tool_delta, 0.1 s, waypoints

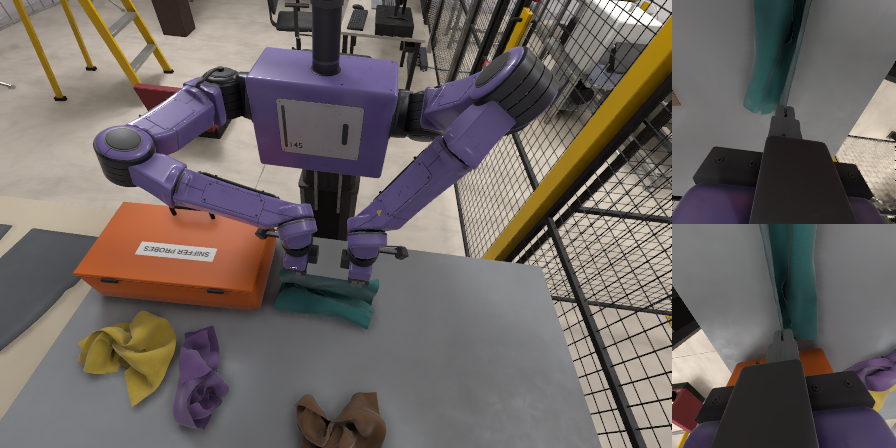R -60 702 395, 1 100 0, -14 0 -99, 2. L 84 702 374, 0 100 1, 14 -1 99, 2. Base. Camera 1657, 4 78 62, 100 -4 0

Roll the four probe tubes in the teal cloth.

R500531496498499501498 L500468495500500500498 B500500500
